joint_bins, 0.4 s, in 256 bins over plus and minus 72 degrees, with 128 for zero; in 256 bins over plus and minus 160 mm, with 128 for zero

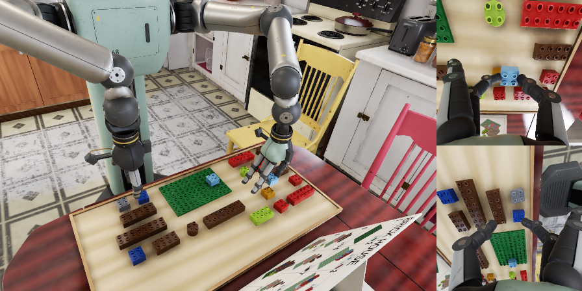R joints 117 27 -126 111 -60 14 -6, 493 -146 862, 0 -1 -100, -100 6 0, 43, tips 0 -32 145, 23 102 130, 0 30 147, -23 102 130. L joints 100 29 -116 75 -73 13 44, 625 245 826, 0 2 -100, 3 100 2, 25, tips 0 22 144, 23 -87 141, 0 -20 146, -23 -87 141. Torso joints 659. Base. Camera 1050 -279 1411, -65 47 -60, 55 83 7

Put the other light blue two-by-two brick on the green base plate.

128 128 128 128 128 128 128 88 128 128 128 128 128 128 128 128 128 128 128 128 134 121 128 150 131 126 158 20 128 128 128 128 128 128 128 128 128 128 128 128 127 128 128 128
